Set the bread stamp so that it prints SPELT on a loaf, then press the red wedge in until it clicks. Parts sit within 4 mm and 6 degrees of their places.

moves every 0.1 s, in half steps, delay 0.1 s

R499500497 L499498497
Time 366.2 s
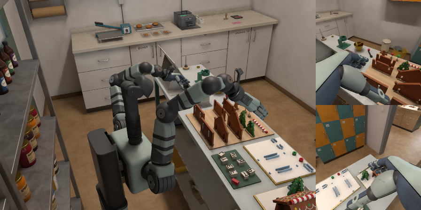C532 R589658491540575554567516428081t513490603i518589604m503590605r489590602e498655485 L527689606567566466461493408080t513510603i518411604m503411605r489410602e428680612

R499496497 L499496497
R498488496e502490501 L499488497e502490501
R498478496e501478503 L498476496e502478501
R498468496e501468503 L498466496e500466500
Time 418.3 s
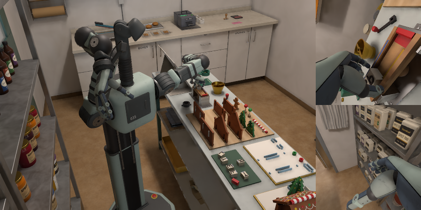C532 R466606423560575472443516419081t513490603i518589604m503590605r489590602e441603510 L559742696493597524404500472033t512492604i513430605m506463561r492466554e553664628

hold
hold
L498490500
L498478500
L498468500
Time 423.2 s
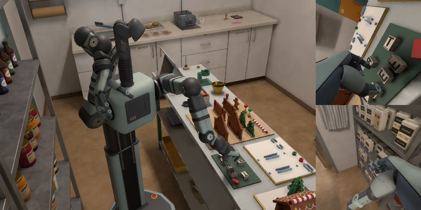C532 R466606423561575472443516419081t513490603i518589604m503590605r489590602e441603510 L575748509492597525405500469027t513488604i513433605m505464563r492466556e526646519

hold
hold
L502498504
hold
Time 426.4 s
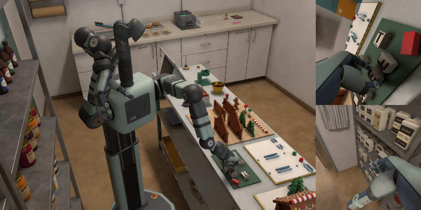C532 R466607422561575472443516419081t513490603i518589604m503590605r489590602e441603510 L575756509492597525405500470017t513481604i513440605m505464555r492466551e527652517

L502440504498502498500
L510420521492500495500m500499499r500499498
L520416542487500491500
L530422563483500484500
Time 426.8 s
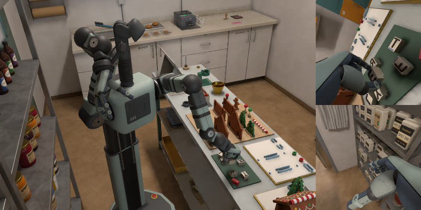C532 R466607422561575472443516419081t513490603i518589604m503590605r489590602e441603510 L578741513496598520404502470017t513481604i513440605m505463554r492465548e527637524

L537436576482502480500
L539440582484502480500m500499499r500499499
L537442582486502481500
L535440582486502479500
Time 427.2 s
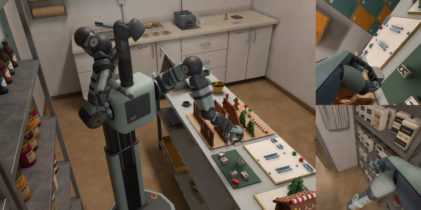C532 R466606423560575472443516419081t513490603i518589604m503590605r489590602e441603510 L587727530511599507405513471017t513481604i513440605m505462553r492465547e529623536

L532440583488502477500
L530440587492502477500
L528444589496504480500
L528452591496504480500
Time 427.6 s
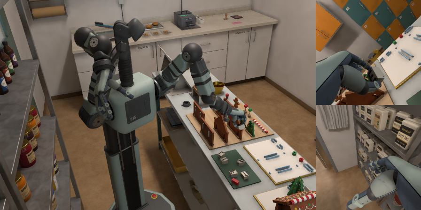C532 R466606423561575472443516419081t513490603i518589604m503590605r489590602e441603510 L594714549528596499408526472018t513481604i513440605m505462553r492464547e530614550

L527462595498502478500
L525474601502500478500
L520484604504500480500
L516492604506500482500
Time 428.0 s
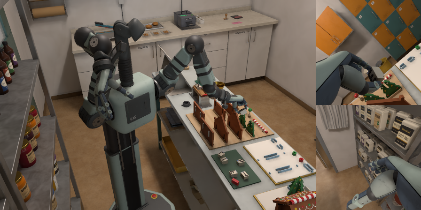C532 R466606423560575472443516419081t513490603i518589604m503590605r489590602e441603510 L601708570542591499413540473018t513481604i513440605m505462553r492464547e535612564

L512498608509498485500
L506502607511498489500e524508566
L502502607511496491500e514508549
L498502606513494493500e515510536
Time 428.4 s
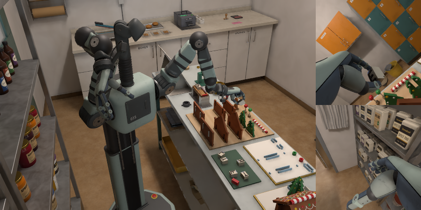C532 R466606423560575472443516419081t513490603i518589604m503590605r489590602e441603510 L603709594550586506417550475018t513481604i513440605m505462553r492464547e541613579

L492504606514492497500e520516528
L486506605514492503500e529524517
L482510603513492507500e537534509
L478512602513492509500e532532525
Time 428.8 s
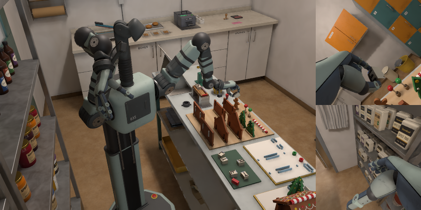C532 R466606423561575472443516419081t513490603i518589604m503590605r489590602e441603510 L601711617548586518418551475018t513481604i513440605m505462553r492464547e547618583

L473516602511492511500e522528546
L467516597511494515500e518526546
L461516595510494517500e526534524
L457516594508494519500e528538521
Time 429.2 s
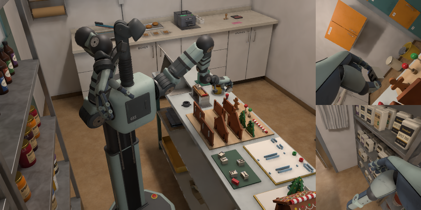C532 R466606423560575472443516419081t513490603i518589604m503590605r489590602e441603510 L595716640537589527414544475018t513481604i513440605m505462553r492464547e552625592

L455516592506494521500e517530534
L451516592504496522500
L448516590502496524500
L442516589502498524500
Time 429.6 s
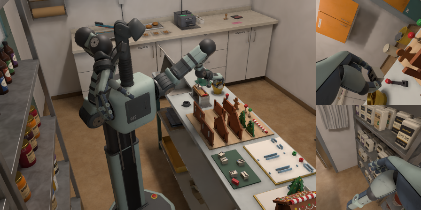C532 R466607423560575472443516419081t513490603i518589604m503590605r489590602e441603510 L584720661520593531408529473018t513481604i513440605m505462553r492464547e555632601

L440516587500500524500
L438518583496500524500
L436518580494500522500e505560555
L435520578492500521500e503570558
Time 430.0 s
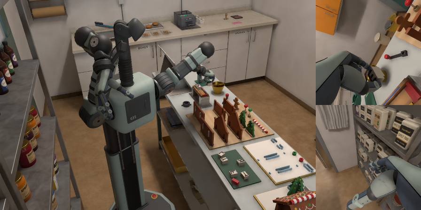C532 R466606423560575472443516419081t513490603i518589604m503590605r489590602e441603510 L570724680503596529404511473018t513481604i513440605m505462553r492464547e556642613

L437524571490500519500e492568562
L458536542493500511500e494556544
L480540516e500542520
L494524503e501522508
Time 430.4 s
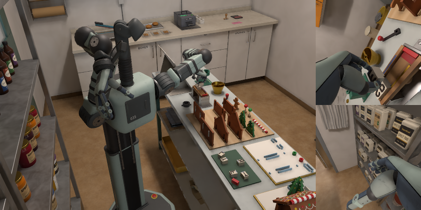C532 R466606423560575472443516419081t513490603i518589604m503590605r489590602e441603510 L561732690493597524404500472018t513481604i513440605m505462553r492464547e555655623

hold
hold
hold
hold
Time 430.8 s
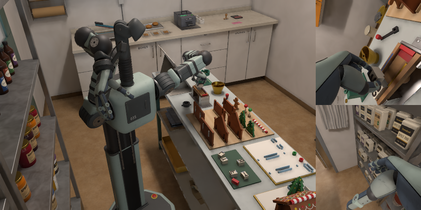C532 R466607422560575472443516419081t513490603i518589604m503590605r489590602e441603510 L561733690493597524404500472018t513481604i513440605m505462553r492464547e555656623

hold
L496498502
L494498499
hold
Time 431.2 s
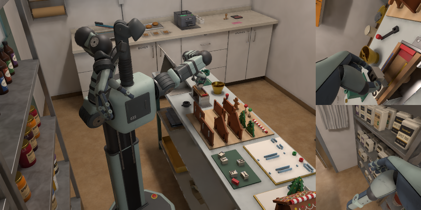C532 R466606423560575472443516419081t513490603i518589604m503590605r489590602e441603510 L561733690493597524404500472018t513481604i513440605m505462553r492464547e555656623

hold
hold
L498510502
L498522504498500502500
L498526504
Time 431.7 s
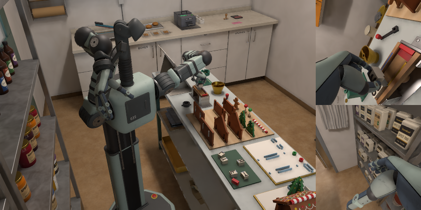C532 R466606423560575472443516419081t513490603i518589604m503590605r489590602e441603510 L561735690493597524404500472018t513481604i513440605m505462553r492464547e555657624

L498524502
L496520500e502516502
L496516500e502514500
L496510504e500512502
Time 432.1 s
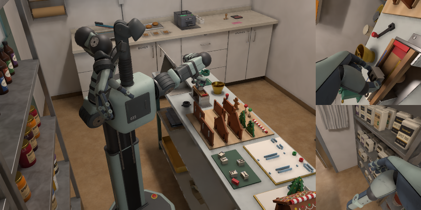C532 R466606423560575472443516419081t513490603i518589604m503590605r489590602e441603510 L560740690492597523404499472018t513481604i513440605m505462553r492464547e555660625

L498506504t502487497i501513497
L496502504t500496499i500504499
Lt500501500i500499500
hold
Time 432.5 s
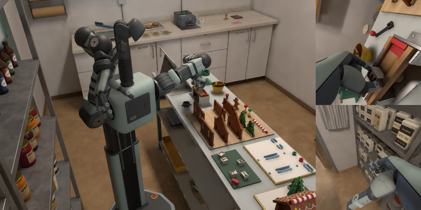C532 R466606423560575472443516419081t513490603i518589604m503590605r489590602e441603509 L560741691493597523404499472019t513482604i512440605m505462553r492464547e554661625

Lt500501500i501499500
L498498500
Lt500503500i500497500
Lt500507500i500493500m500501503r500501502
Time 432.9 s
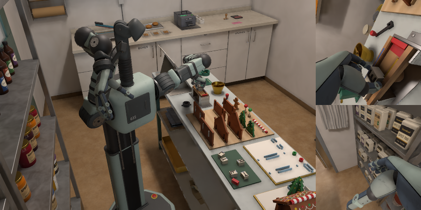C532 R466606423560575472443516419081t513490603i518589604m503590605r489590602e441604509 L560741691493597523404499472022t513484604i513438605m505462553r492464547e554661625

Lt500508500i500492500m500501506r500501504
Lm500502506r500502506
Lt500503500m500501506r500501505
Lm500500504r500500504
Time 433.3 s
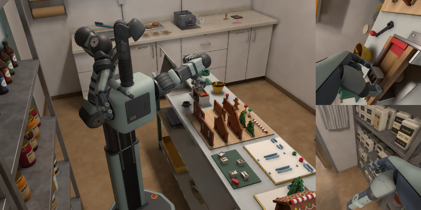C532 R466606423560575472443516419081t513490603i518589604m503590605r489590602e441604509 L560741691493597523404499472031t513491604i513430605m505464558r492466552e554661625

Lr500500503
Lm500500502
hold
hold
L496490500
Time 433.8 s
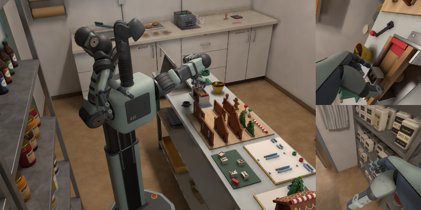C532 R466606423560575472443516419081t513490603i518589604m503590605r489590602e441604509 L561741691493597523404499472032t513492604i513430605m505464562r492466555e554661625

L496480500
L498472500
L500466496500498498500
L514452483505498494500
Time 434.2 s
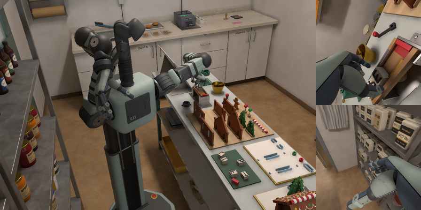C532 R466606423560575472443516419081t513490603i518589604m503590605r489590602e441604509 L561736691493597523404500472032t513492604i513430605m505464562r492466555e555659624

L529442471507498489500
L547452450510494481500
L561466431510492477500t500498500i499502500
L564474422508494475500t500497500i500502500
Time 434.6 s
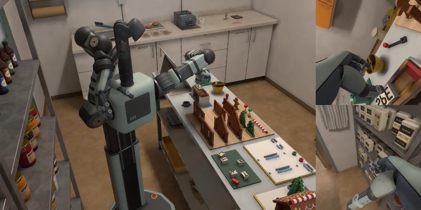C532 R466606423560575472443516419081t513490603i518589604m503590605r489590602e441604510 L571726680504595530406514468032t513492604i513430605m505464562r492466555e559647611

L562476419505494472500t500492500i500508500m500500499r500500499
L556478419501496470500t500498500i500502500m500499500r499500500
L550478418499496470500t500494500i500506500m500500499
L546476414497496472500t500502500i500498500m500500501r500500501
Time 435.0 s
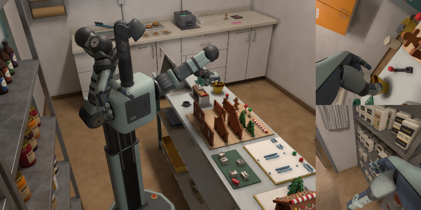C532 R466606423560575472443516419081t513490603i518589604m503590605r489590602e441604510 L585721662524592532413535465025t513487604i513435605m505463562r491466555e559638597

L543476410494500473500e487460447
L537476407492502475500
L531476406490502477500t500501500
L525476404488502481500
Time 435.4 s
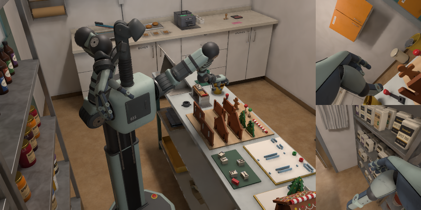C532 R466606423560575472443516419081t513490603i518589604m503590605r489590602e441604510 L595716641541587527421549463027t513488604i513433605m505464563r492466556e556629585

L519476403485502485500
L511476401485502489500
L505478400485502493500
L501480400484500499500e460492390
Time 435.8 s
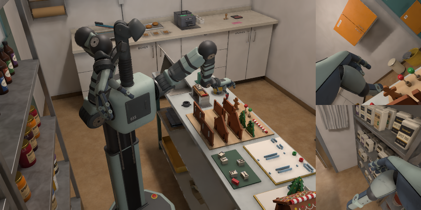C532 R466606423560575472443516419081t513490603i518589604m503590605r489590602e441604510 L598711619549586517425551459027t513488604i513433605m505464563r492466556e549623567

L495484397484498505500e449498381
L489488399483496508500e436500390
L483494398483494510500e423500402
L477498401487494515500e413496422
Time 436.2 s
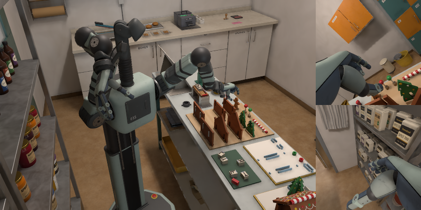C532 R466607422560575472443516419081t513490603i518589604m503590605r489590602e441603510 L597708595544590508423542451027t513488604i513433605m505464563r492466556e535622543

L473498399488492519500e407488441
L471498401490490523500e414474474
L467500403494490526500e429464505
L463504404497490528500e448462523
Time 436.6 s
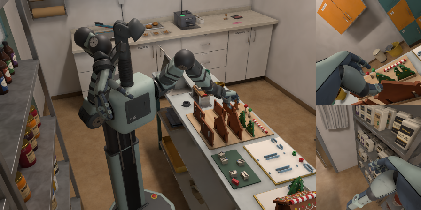C532 R466606422561575472443516419081t513490603i518589604m503590605r489590602e441603510 L590709573528596505421525444027t513488604i513433605m505464563r492466556e516617536

L462508406499490530500e471470527
L460522410501490528500e497486516
L458538414505492529500e518504502
L461558424508494527500e534526481
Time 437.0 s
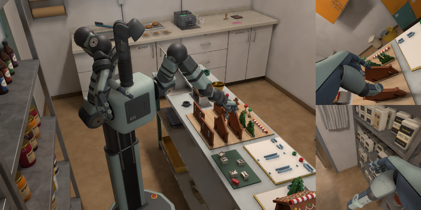C532 R466606423561575472443516419081t513490603i518589604m503590605r489590602e441603510 L581713553507599508422510438027t513488604i513433605m505464563r492466556e514614539

L466574435508494523500e536544461
L469582445508494519500
L468586451508496517500
L470586455508498517500
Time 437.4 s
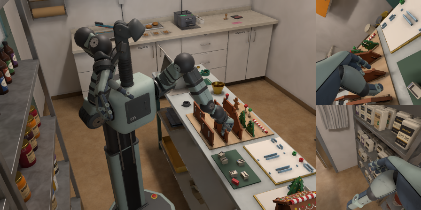C532 R466607422560575472443516419081t513490603i518589604m503590605r489590602e441603510 L573731539491598515424503435027t513488604i513433605m505464563r492466556e521626529

L473582461509498515500
R498498504 L482570476507498509500
L493552493
L498528502
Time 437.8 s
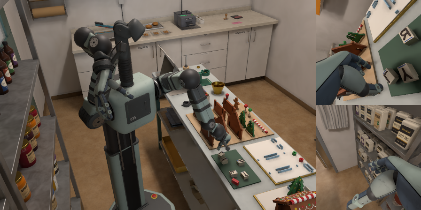C532 R466607422560575472443516419081t513490603i518589604m503590605r489590602e441603510 L569747534483597520425501434027t513488604i513433605m505464563r492466556e525639522

hold
L498498502
hold
hold
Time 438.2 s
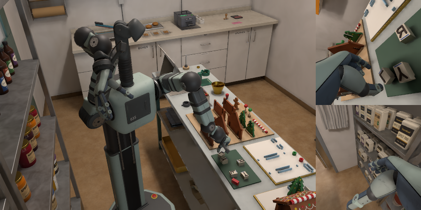C532 R466606423561575472443516419081t513490603i518589604m503590605r489590602e441603510 L569748534483597520425500434027t513488604i513433605m505464563r492466556e526640522

hold
hold
L502498502
hold
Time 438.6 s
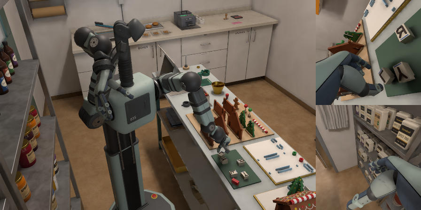C532 R466606422561575472443516419081t513490603i518589604m503590605r489590602e441603510 L569748534484597520424500434027t513488604i513433605m505464563r492466556e526640522

hold
hold
L498514502500498502500
L498530502
L498532504500498500500
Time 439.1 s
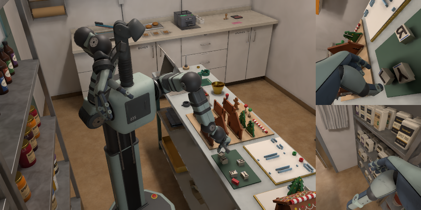C532 R466606423561575472443516419081t513490603i518589604m503590605r489590602e441603510 L569750534482597519425500434027t513488604i513433605m505464563r492466556e527643521

L498528504
L498524502
L498518502
L498508502
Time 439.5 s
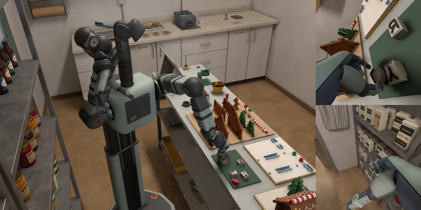C532 R466606422560575472443516419081t513490603i518589604m503590605r489590602e441603510 L569756534482596520425500433027t513488604i513433605m505464563r492466556e529647520

hold
L500500502
Lt500496500i500503500
Lt500495500i500505500
Lt500495500
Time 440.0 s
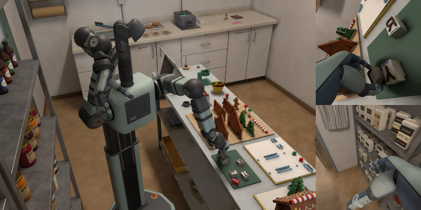C532 R466606422561575472443516419081t513490603i518589604m503590605r489590602e441603510 L569757534483597519425500433025t513487604i513434605m505464563r492466556e529648520

Lt500496500i500505500
Lt500496500i500505500
Lt500496500i500505500
Lt500496499i500504499m500500499r500500499
Lt501490498i501510498m500500498r500500498
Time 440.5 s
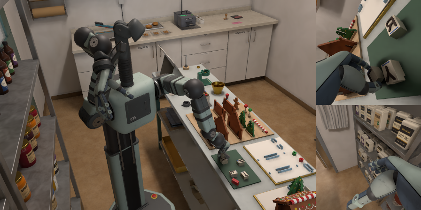C532 R466606422561575472443516419081t513490603i518589604m503590605r489590602e441603510 L569757534483597519425500433018t513482604i513440605m505464562r492466555e529648520

Lt501484496i502516496m500500497r500500497
Lt501483496i502516496
Lt501482495i502518495m500500497r500500498
Lt501482496m500500497r500500498
Lr500500498
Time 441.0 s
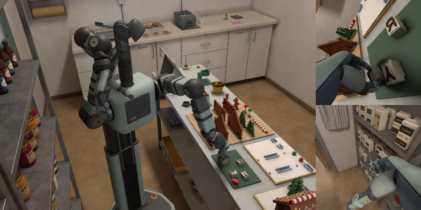C532 R466606422561575472443516419081t513490603i518589604m503590605r489590602e441603510 L569757534483597519425500433017t513481604i512440605m506464558r492466552e529648520

Lm500500497r500500498
hold
L498482500m500500497r500500498
L498454500
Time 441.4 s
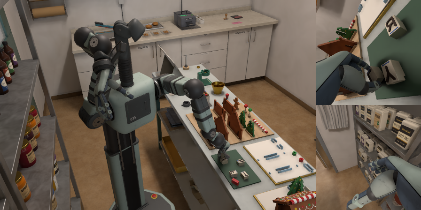C532 R466606422560575472443516419081t513490603i518589604m503590605r489590602e441603510 L569756534483597519425500433017t513481604i512440605m506464555r492466550e529646520

L501426508498500498500
L508408519495500493500m500499498r500499498
L517400532491502489500
L522404542491502485500
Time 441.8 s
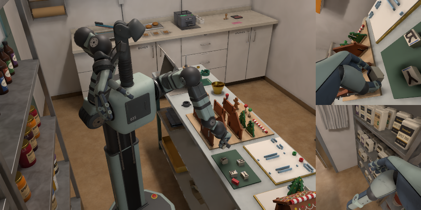C532 R466606422561575472443516419081t513490603i518589604m503590605r489590602e441603510 L571737537487598516425501434017t513481604i512440605m506463553r492465548e524630527

L528406549492502483500
L529410553492504483500r500499499
L531416559492506481500
L536426570492506477500
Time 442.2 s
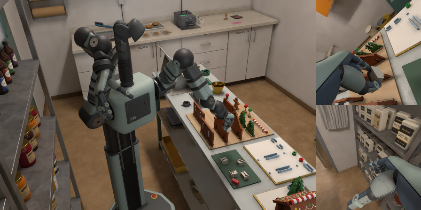C532 R466606422560575472443516419081t513490603i518589604m503590605r489590602e441603510 L579717549501600509423507436017t513481604i512440605m506463553r492465547e518615539

L539444580492508473500
L540466590495510469500
L541482596499510470500
L539492600503510470500
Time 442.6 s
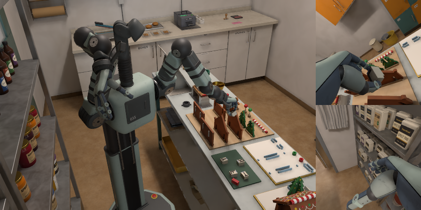C532 R466606423561575472443516419081t513490603i518589604m503590605r489590602e441603510 L588709568523597504422521441017t513481604i512440605m506463553r492464547e520610549

L535496602505512470500
L531498603507512472500
L524498605510510477500
L518498606514508481500
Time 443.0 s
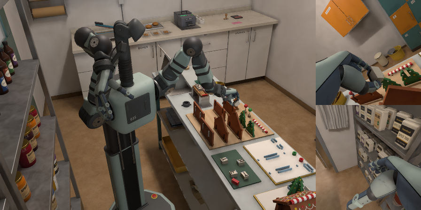C532 R466606422560575472443516419081t513490603i518589604m503590605r489590602e441603510 L596709590541591506423538449017t513481604i512440605m506463553r492464547e534613559

L514500608515506485500
L508504605517504490500e542512590
L500508606517502494500e531516573
L492512606518500500500e529522551
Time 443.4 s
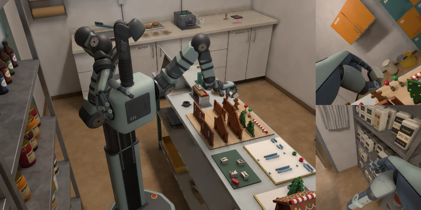C532 R466606423560575472443516419081t513490603i518589604m503590605r489590602e441603510 L599710614549586515425550457017t513481604i512440605m506463553r492464547e544616578

L486514605518498506500e533530535
L481516601517498512500e530530541
L473516600514498517500
L465518599512498521500
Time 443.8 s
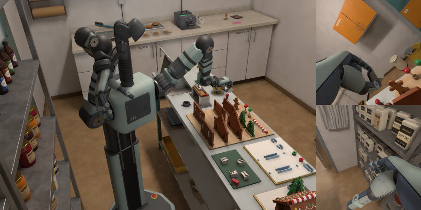C532 R466606422560575472443516419081t513490603i518589604m503590605r489590602e441603510 L595714637541587526421548462017t513481604i512440605m506463553r492464547e550622588

L457518596510500525500
L453518592507502529500
L448518590505502531500
L442518585501504530500t500483495e518542540
